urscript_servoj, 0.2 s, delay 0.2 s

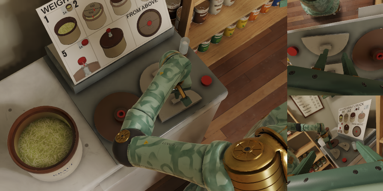R joints -12 27 19 122 -105 89 -76, 348 -224 1178, 39 90 -21, 88 -43 -19, 110. L joints 49 34 -78 96 84 -98 73, 392 153 954, 0 0 -100, 32 95 0, 37. Torso joints 520. Base. Camera -6 522 2133, 34 -23 -91, -52 -85 2
servoj([-0.2015, 0.4668, 0.3382, 2.1234, -1.8274, 1.5599, -1.3306]) # right
rq_move(0) # right
servoj([0.8565, 0.5873, -1.3564, 1.6794, 1.4702, -1.7077, 1.2667]) # left
rq_move(169) # left
set_torso([0.520])
set_base([0.000, 0.000, 0.0000])

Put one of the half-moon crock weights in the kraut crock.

servoj([0.8146, 0.4950, -1.3625, 1.5783, 1.3993, -1.6695, 1.4910]) # left
rq_move(96) # left
set_base([0.000, 0.000, -0.0001])
